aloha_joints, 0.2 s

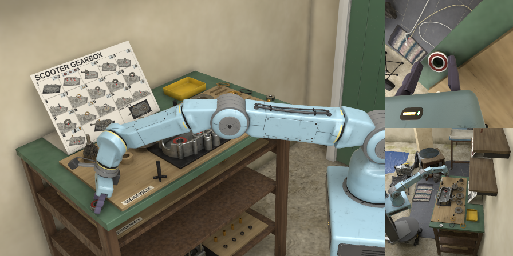R joints -9 73 -2 35 -2 56 143, 844 141 22, 38 18 -91, 41 -91 -1, 55. Torso joints 490. Camera 289 1115 847, 21 -84 -50, -98 -20 -8
[-0.158, 1.277, -0.042, 0.616, -0.043, 0.984, 2.497, 0.76, 0.490]

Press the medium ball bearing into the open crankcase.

[-0.158, 1.277, -0.041, 0.616, -0.042, 0.984, 2.496, 0.45, 0.490]
